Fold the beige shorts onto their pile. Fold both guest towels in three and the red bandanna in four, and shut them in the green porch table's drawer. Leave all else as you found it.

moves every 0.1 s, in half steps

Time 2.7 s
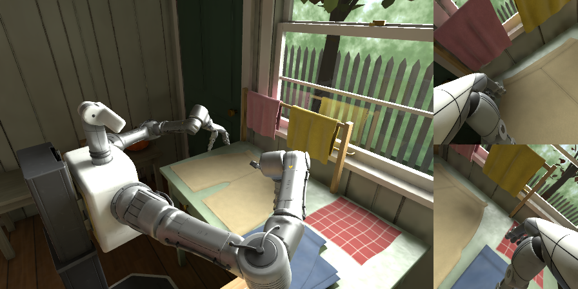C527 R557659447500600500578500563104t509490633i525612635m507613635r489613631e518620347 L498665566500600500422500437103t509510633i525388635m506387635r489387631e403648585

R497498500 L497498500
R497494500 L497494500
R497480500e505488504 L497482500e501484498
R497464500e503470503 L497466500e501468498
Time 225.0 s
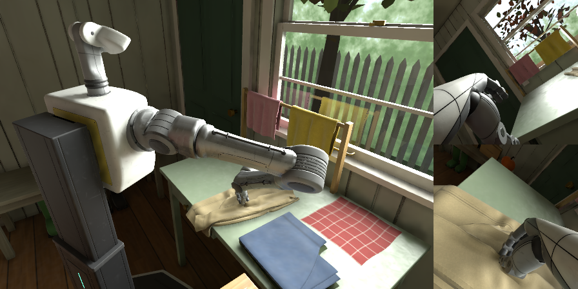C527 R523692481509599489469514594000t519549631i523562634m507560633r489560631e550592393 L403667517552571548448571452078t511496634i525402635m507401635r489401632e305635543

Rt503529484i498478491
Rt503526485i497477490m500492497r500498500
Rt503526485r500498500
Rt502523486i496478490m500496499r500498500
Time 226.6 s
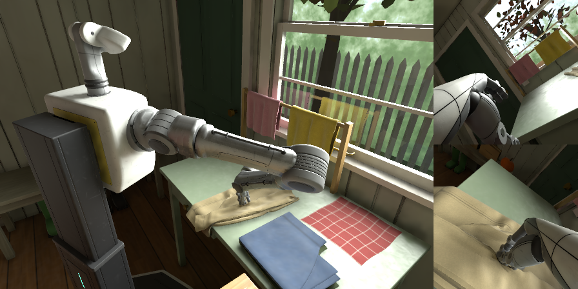C527 R523690481509599491469512594000t519552634i527557637m508551634r489552632e550590392 L403667517552571548448571452078t511496634i525402635m507401635r489401632e305635543

R504472485510500503500t505538477
R507468485510498503500t505538478
R508466484509498502500t505538478
R508468484507500504500t505538478
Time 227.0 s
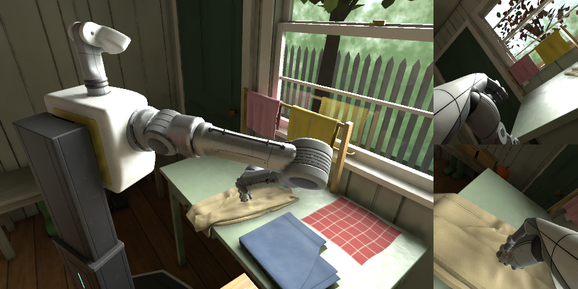C527 R525684478507600498468504595000t519553634i527557637m508551634r489552632e548583386 L403667517552571548448571452078t511496634i525402635m507401635r489401632e305635543

R508470484507500504500t505538477
R512476476510500503500t499493501i498497499m499503501r500504500
R517482467512500505500
R521486460512500505500
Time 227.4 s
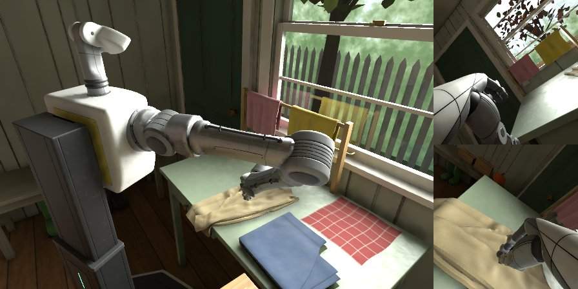C527 R528678473504600505468497595000t518549634i526558637m507552634r489554631e545576380 L403667517552571548448571452078t511496634i525402635m507401635r489401632e305635543

R522488458512500505500i499497499m499504501
R519490461513498503500t501502499i498495498m499502501
R514492467512498502500m499502501
R508496478506500502500t500500499i499496498m500503501
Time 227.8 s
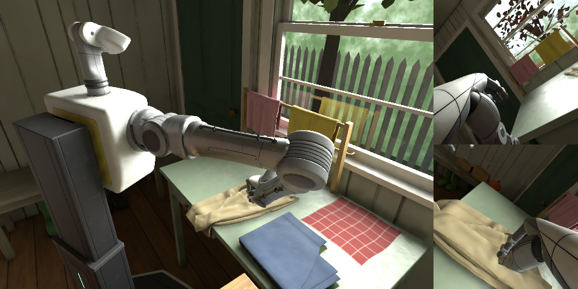C527 R532676466501599514467487594000t518549634i526558637m505552634r489555632e540572371 L403667517552571548448571452078t511496634i525402635m507401635r489401632e305635543

Rt500499500i499496499
R500498500t500500499m500502501
hold
hold
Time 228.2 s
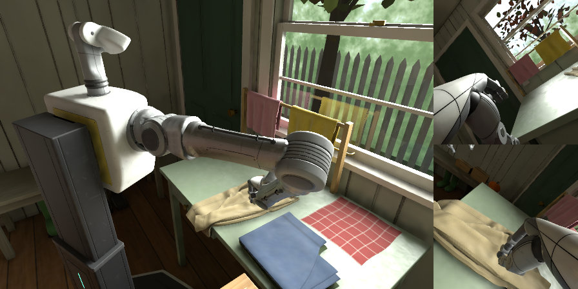C527 R533676465500599514467487594000t518547633i526557637m505553635r489555632e540572370 L403667517552571548448571452078t511496634i525402635m507401635r489401632e305635543

R492498504494500498500t500499500i500498499m500502501r500501500
R489500509487500494500t499495501i500503500m500506501r500504500
R490500515481500492500t499493501i500504500r500504500
R487498518479500491500t498491500i501509500m501508500r500507500
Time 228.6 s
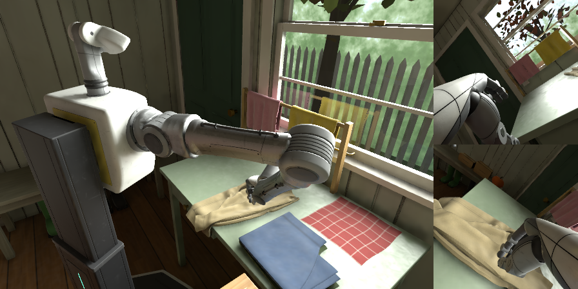C527 R532677466503600508467494594000t518544634i526558636m505557635r489558631e543569377 L403667517552571548448571452078t511496634i525402635m507401635r489401632e305635543

R483498520478498492500t499496500i500503500m501503500r500502500
R476500522478498492500t499496500i500504500m501504500r500504500
R475500524476498491500m500503500r500503500e521524541
R475502526476500491500t499495500i499505499m500506500r500507500
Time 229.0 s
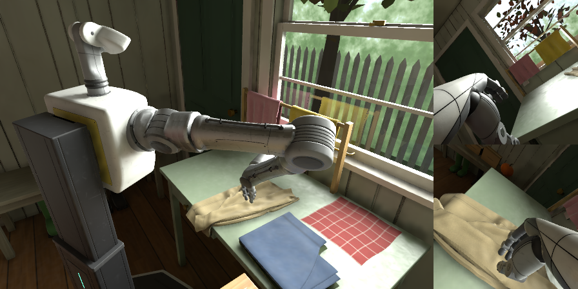C527 R528677471510599490467513593011t516537634i526564636m506564635r489564631e548570386 L403667517552571548448571452078t511496634i525402635m507401635r489401632e305635543

R474502528476498491500t500498500i499502499m500502500r500503500
R476502529476498491500t499496501i499504500m500504500r500504500
R476504529476500491500t500498500i500502500
R475504526476500491500t499495500i500505500m500506500r500505500
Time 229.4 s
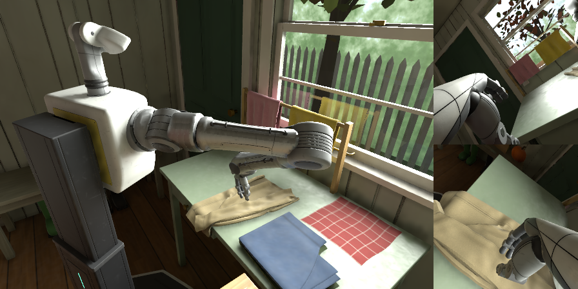C527 R524678476516595474467529590019t516533634i525568636m506568635r489568631e553578398 L403667517552571548448571452078t511496634i525402635m507401635r489401632e305636543

R477504525476498491500t500499500i500502500m500502500r500502500
R480504525476498491500t499496500i500504500m500504500r500504500
R482504522476498491500t500498500i500502500m500502500r500502500
R485506518478500489500t499495500i500505500m500505500r500505500
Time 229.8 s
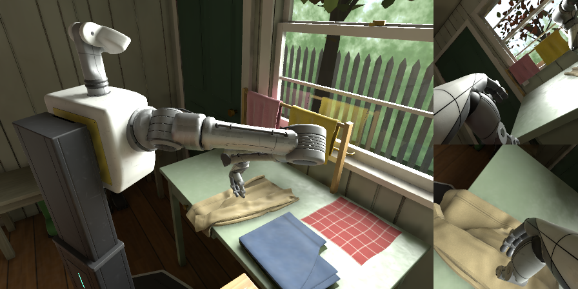C527 R519679481523587456469549581028t515529634i525573635m506573635r489573631e556585413 L403667517552571548448571452078t511496634i525402635m507401635r489401632e305636543

R488510514481500492500t499493500i500507500m500507500r500507500
R492516506t498490500i500510500m500510500r500510500
R497522500m500507500
R500526497
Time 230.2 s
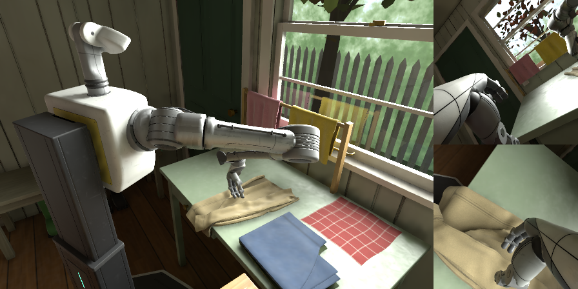C527 R518683482526582449471557577048t513519634i525583635m506583635r489583631e556590422 L403667517552571548448571452078t511496634i525402635m507401635r489401632e305636543

R500528497
R500524497
R500518497
R502508491
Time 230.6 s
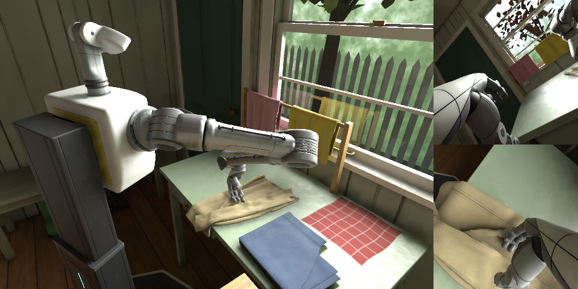C527 R518688482526582449471557577050t513518634i525584635m506584635r489584631e555594422 L403667517552571548448571452078t511496634i525402635m507401635r489401632e305635543

R506500487
R507498482
R509500479
R511500478e500486487
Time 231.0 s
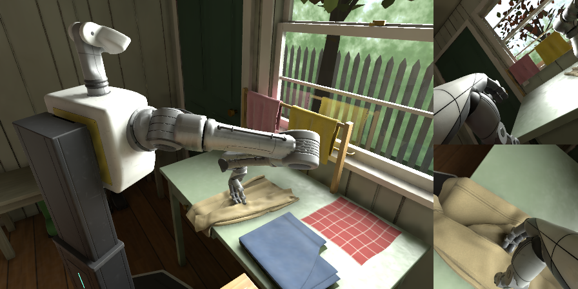C527 R520688479526582449471557577050t513518634i525584635m506584635r489584631e555592418 L403667517552571548448571452078t511496634i525402635m507401635r489401632e305635543

R511498478
R509496479
R511498478
R511496478
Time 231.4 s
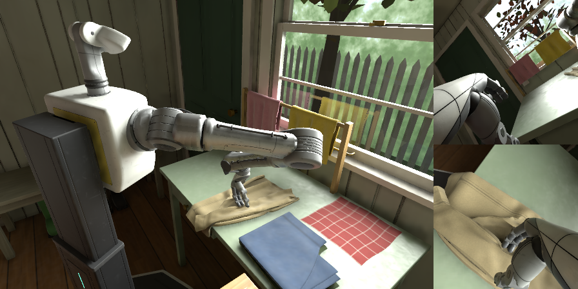C527 R523688474526582449471557577050t513518634i525584635m506584635r489584631e555589414 L403667517552571548448571452078t511496634i525402635m507401635r489401632e305635543

R509494476
R508494478
R507496482t500503500i500497500m500497500r500497500
R504498493t501506500i500498500m500499500r500494500
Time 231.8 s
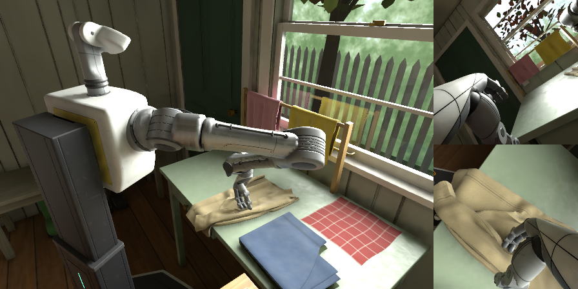C527 R525687470526582449471557577049t513518634i525583635m506583635r489584631e555587410 L403667517552571548448571452078t511496634i525402635m507401635r489401632e305635543

R499500502t500502500i500499500r500499500
R496500505t500503500i500497500m500497500r500498500
R496500505t501504500i500495500m500495500r500496500
R497500503i500495500m500495500
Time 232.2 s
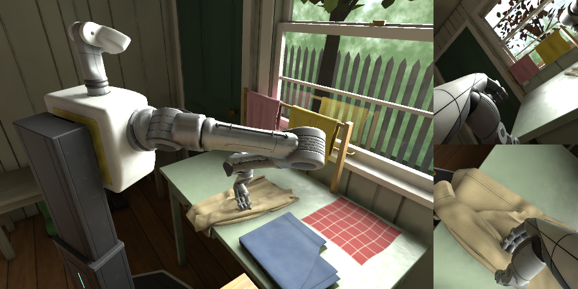C527 R524688471526582449471557577040t514523634i525579635m506579635r489579632e555587411 L403667517552571548448571452078t511496634i525402635m507401635r489401632e305635543

R497500503t501504500i500495500m500495500r500495500
R497502503t501504500i500495500m500495500r500496500
R497502503t501509498i500495499m500497499r500495500
R497500503t500499500i500499500m500499500r500499500
